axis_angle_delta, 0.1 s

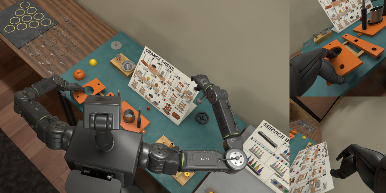R 544 -323 377, 34 24 -91, 74 52 42, 19, tips 12 18 104, 13 61 105, 5 36 62, -8 33 56, -18 33 50. L 515 326 49, -18 -21 -96, -78 62 1, 49, tips 13 -9 104, 20 -76 105, 5 -66 105, -8 -36 47, -18 -35 43. Base. Camera -341 -201 1622, 52 7 -85, 21 -98 5

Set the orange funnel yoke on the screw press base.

right position: 0.0 0.0 0.0; thumb: 0.0 0.0 0.0; index: 0.0 0.0 0.0; middle: 0.0 0.0 0.0; ring: 0.0 0.0 -0.1; little: 0.0 0.0 0.0
left position: 0.1 0.0 0.5; rotation: -0.85 -0.51 -0.13 0.5; gripper: 3.4; thumb: 0.1 -2.2 -0.2; index: -0.1 1.6 0.0; middle: 0.0 1.2 -0.3; ring: 0.0 0.0 0.0; little: 0.1 0.1 0.1
base: 0.0 0.0 0.0
